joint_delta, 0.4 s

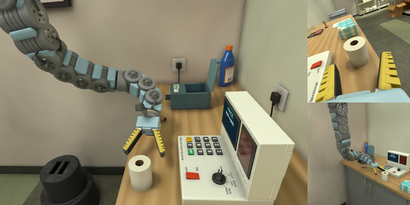R joints 15 3 -15 17 -94 -33 -74, 434 -209 60, -30 -87 -40, -94 33 -1, 92. Torso joints 505. Base. Camera 421 -677 482, 11 89 -45, 99 -16 -6

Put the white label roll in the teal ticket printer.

R552497516497518521494500 B500500500
